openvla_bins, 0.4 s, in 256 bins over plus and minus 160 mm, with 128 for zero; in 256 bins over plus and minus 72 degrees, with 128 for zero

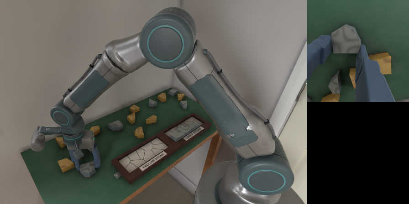R -265 231 751, -5 83 56, -99 5 -16, 50. Base. Camera 643, 5 -83 -55

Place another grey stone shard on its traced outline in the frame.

128 125 127 128 128 128 118 128 128 128
